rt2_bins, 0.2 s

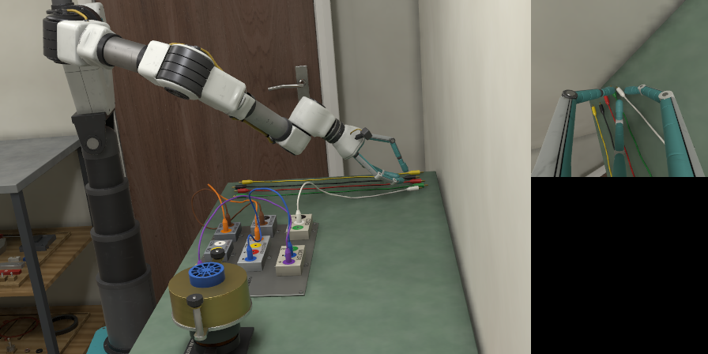R 802 -205 55, 75 13 -65, -64 -13 -76, 21, tips 0 -17 199, 15 9 199, -15 8 199. Base. Camera 516 -1955 664, -3 95 -31, 99 0 -11

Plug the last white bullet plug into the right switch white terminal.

0 129 129 125 128 128 128 224 128 128 128 128 128 128 128 128 128 128 128 128
